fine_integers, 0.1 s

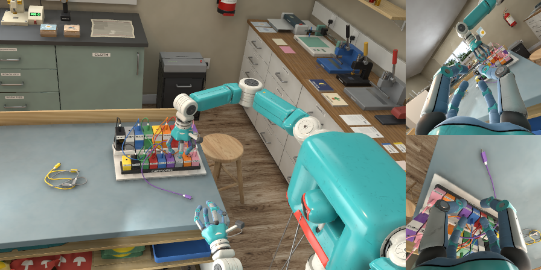R 442 -485 160, 0 -1 -100, 98 -19 0, 38, tips 0 -25 123, 26 0 123, 0 26 123, -26 0 123. L 419 -151 184, 8 -96 25, -100 -8 0, 31, tips 0 22 124, 22 0 123, 0 -22 123, -22 0 123. Base. Camera 774 746 1123, -26 -78 -56, -96 24 12
44179,-48472,16001,24167,19947,-91,3827,0,-2539,12344,2553,0,12310,0,2628,12283,-2566,0,12328,41921,-15116,18351,10718,-9843,13852,3098,0,2213,12353,2156,0,12334,0,-2226,12301,-2157,0,12306,0,0,0

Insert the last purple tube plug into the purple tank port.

43342,-43900,13663,20907,23455,-96,3832,0,-2549,12343,2564,0,12305,0,2651,12287,-2622,0,12329,41925,-15106,18370,10718,-9842,13856,3097,0,2161,12311,2143,0,12338,0,-2238,12297,-2191,0,12318,-21,0,-6
